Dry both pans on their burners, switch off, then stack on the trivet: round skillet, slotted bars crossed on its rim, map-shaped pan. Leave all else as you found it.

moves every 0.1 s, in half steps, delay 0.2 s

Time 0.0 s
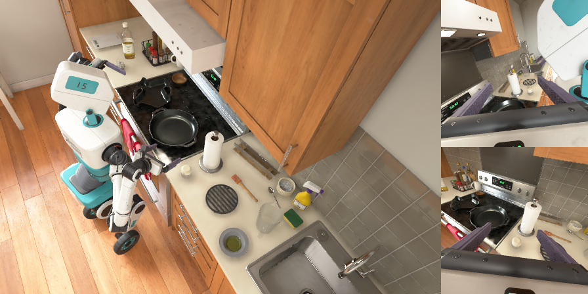C551 R472793466543550575586503449128e426828392 L396772561588507454453512412128e327834627

hold
R500494500 L500494500
R500480500e500480500 L500480500e500480500
R500466500e500466500 L500466500e500466500
R500460500e500460500 L500460500e500460500
R500464500e498464500 L500466500e500466500
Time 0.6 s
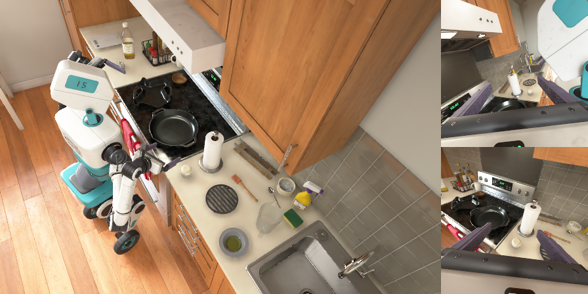C551 R472789466543550575586503449128e426826392 L397769561588507454453512412128e327832627

R500476500e498476500 L500476500e498476498
hold
R500500500
hold
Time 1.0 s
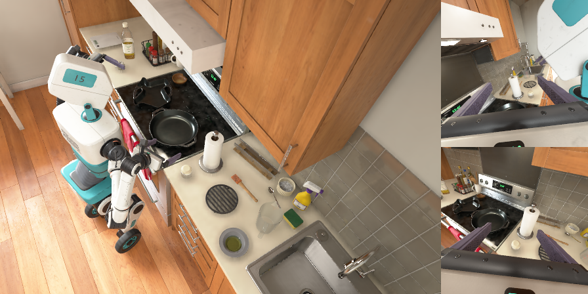C551 R472783466543550575586503449128e426819392 L396763561588507454453512412128e327824627

hold
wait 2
R504500504
R509502511498500502500e516496501
R516504520498498504500e532492505
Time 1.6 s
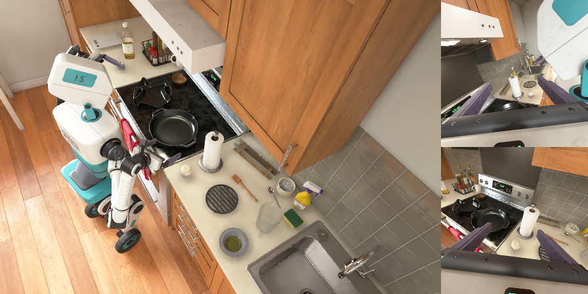C551 R472783466543550575586503449128e426819392 L397763561588507454453512412128e327824627

R521504528498498504500e541488508
R527504539495498506500e553482511
R530506549495496506500e561482516
R533508557495496506500e572480525
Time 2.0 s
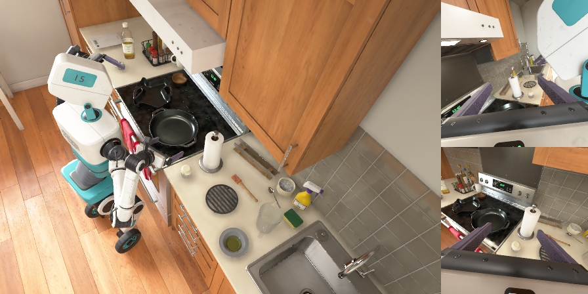C551 R475784470541552575586504450128e432817393 L397763561589507454453512412128e327824627

R532510567493498505500e579478531
R529510577493498505500e581476538
R526512587493496505500e584474546
R522514592493494505500e585474556
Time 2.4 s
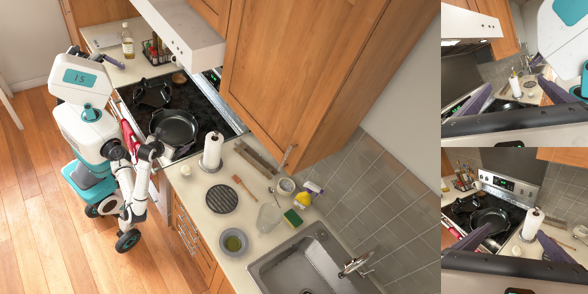C551 R482785483537557573587506452128e447813398 L397763561589507454453512412128e327824627

R515514600494494503500e582476566
R506514605496496502500
R498516606496496502500
R490516606496494502500
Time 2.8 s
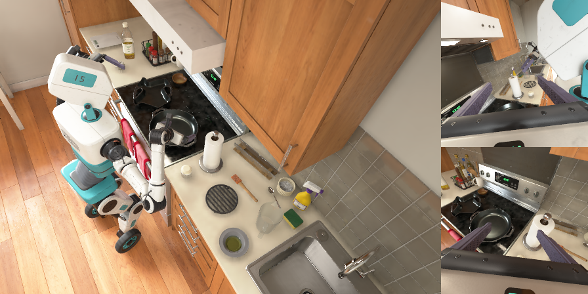C551 R487788503531563571589507455128e466807411 L397763561589507454454512412128e327824627

R482516605498494502500e556482586
R474516602500494500500
R467516593500492498500
R464516585500492500500
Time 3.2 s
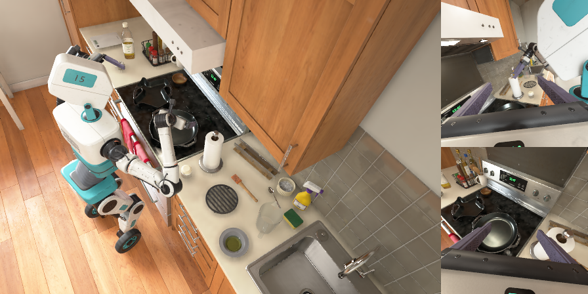C551 R485792526527566570590507458128e481803430 L397763561589507454454512412128e327824627

R463514575502494500500
R464510565502494500500
R467510553502494500500
R472508542
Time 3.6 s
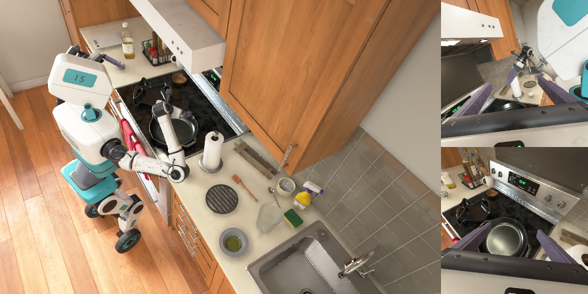C551 R477796545524566571592507462128e488800447 L397763561589507454454512412128e327824627

R479506528502498500500e507504533
R486502517502498500500
hold
hold
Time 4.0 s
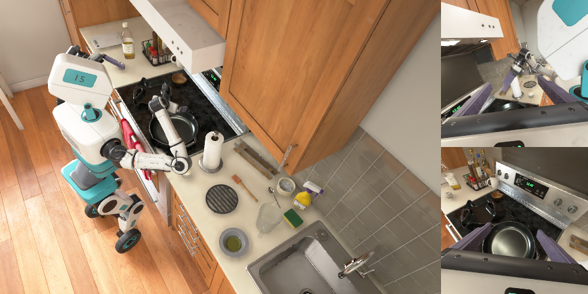C551 R471797555522565573593507465128e490799457 L396763561589507454453512412128e327824627

hold
R500500500 L503504510500498502500
L508510523501496506500
L516520542501490514500
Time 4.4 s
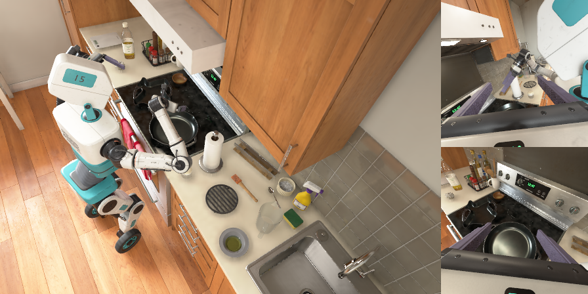C551 R471797556522565573594508466128e490800458 L397763561589507454454512412128e327824627

L525530561502484518500
L529540575502480522500
L530548583502478524500
L530554587502476526500
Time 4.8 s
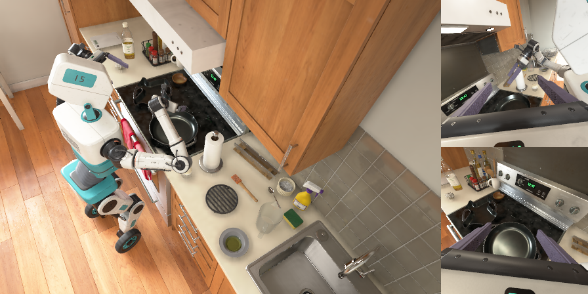C551 R471797556522565573594508466128e490800458 L401768572591517462460509409128e324824627

L530556587502476524500
L528558583504474522500e486498499
L526562583504472522500
L525564581502472522500
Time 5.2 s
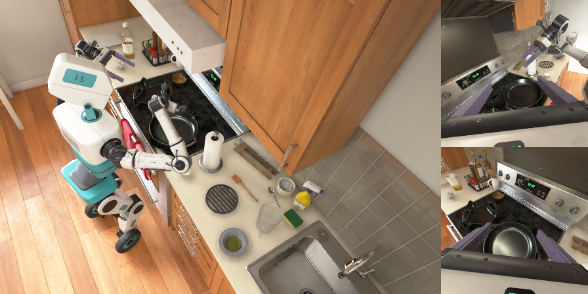C551 R471797556522565573594508466128e490800458 L407780591591535478475504403128e318823627

L523564580500472520500
L523564580500470520500
L523566578500468518500
L521564578499468516500
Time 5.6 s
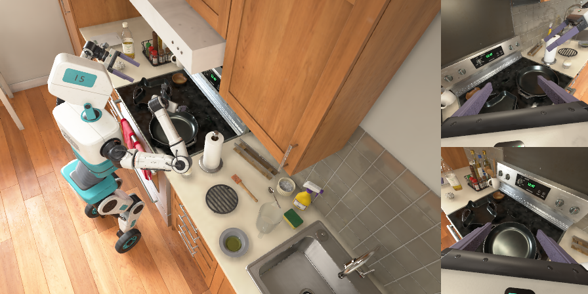C551 R471797556522565573594507466128e490800458 L413794609587549497495502400128e315823627

L519564576499470516500
L518558568499472514500
L515548558499476510500
L510532541499482506500
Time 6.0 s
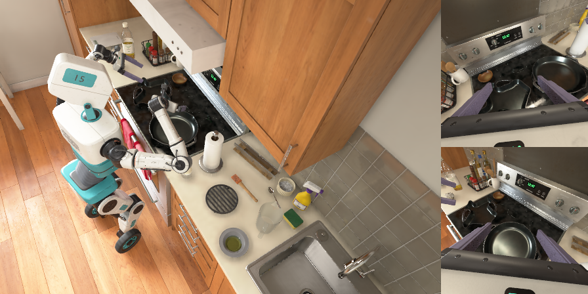C551 R471797556522565573594507466128e490800458 L417808625579560515518502402128e315824626

L506520525500488504500
L503508510
L502502502
L500500500500500500500
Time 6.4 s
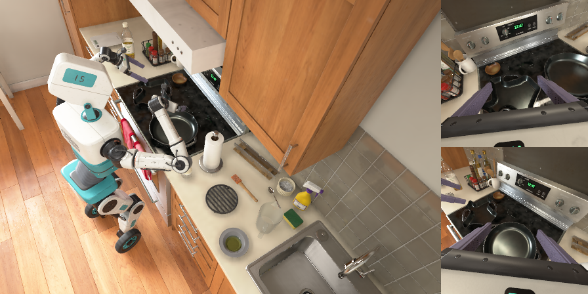C551 R471797556522565573594508466128e490800458 L419815633573564524529502404128e317825626

hold
B500500499
B500500491
B500500476
R502500498 L502498498 B500500459
L504500496 B500500445
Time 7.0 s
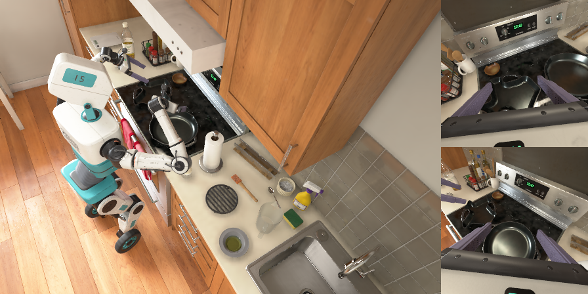C551 R471797554523565572593507464128e490800457 L422815632574564522528502404128e318825627

B499500437
R500500498 B499500435
L500498500 B499500437
B500500444
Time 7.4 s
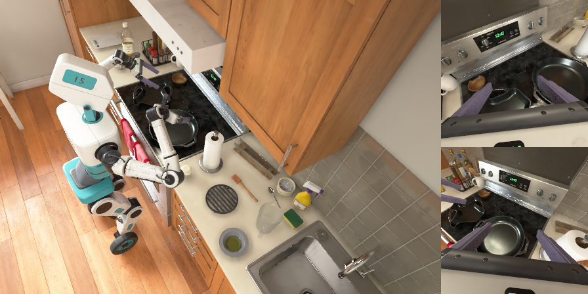C551 R479798534535565568585508449128e481800437 L443815620576564510511502401128e339825632

B500500456
L498500502 B500500471
B500500488
R500500504 L498500504
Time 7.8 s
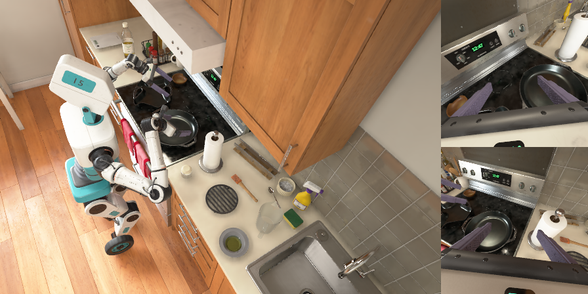C551 R483798515545565562577508436128e469800417 L461815605577564498495502400128e361825634

R500500504
hold
hold
R504502504500504500460 L501500506500498500460
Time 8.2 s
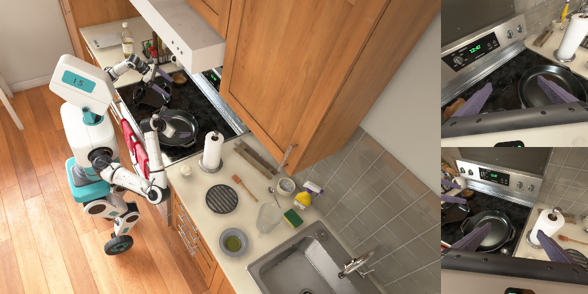C551 R483797514545565561576508435128e467800416 L462815605577564497494502400128e363825634

R509502513500508498460 L503502516500498498460
R518506524500516496460 L503504532500496496460
R525508532501522494460 L504504547501492494500
R534512541503528492460 L506506561503490492460
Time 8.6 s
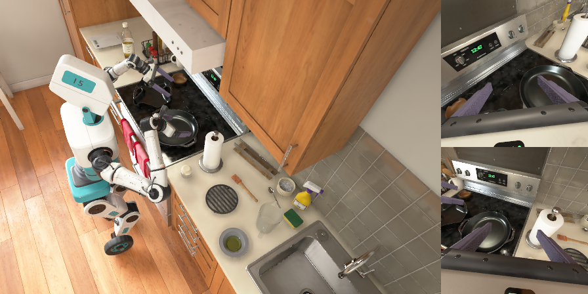C551 R484798516549564559573507432116e468799417 L462815607578563498496502400117e363825634

R542514548503532490460 L507506571503488492460
R547518553501532488460 L509506581503486490460
R551520555501532486500 L508508587501486488477
R557522558503530486500 L507508595503484488500
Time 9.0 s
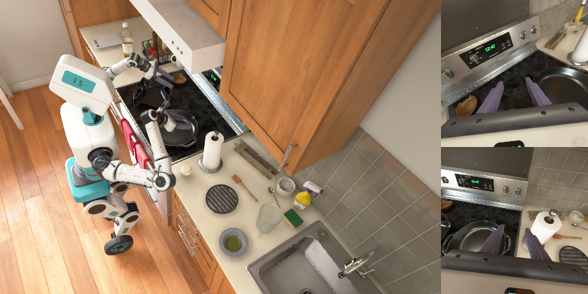C551 R492801525564560547557504418048e473796430 L463816621581559505504504400052e357827635

R563524560503528486500 L509506599503482488500
R569528559501524486500 L511508601503482488500
R573530559501520486500 L511508603503482488500
R575530557503514486500 L509508603503482486500
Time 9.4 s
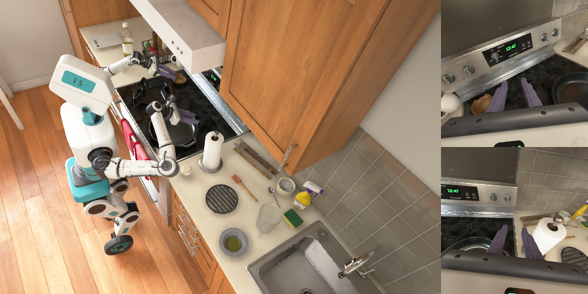C551 R505806538578553532538500407040e476796448 L465818642584551516516504401039e349829635

R575530557503508486500 L509508603503482486500
R577528555503502486500e499518536 L508508605503482486500
R579530556503498486500e497516528 L508506605503482486500
R581528554503492486500e498522520 L509508603503482488500
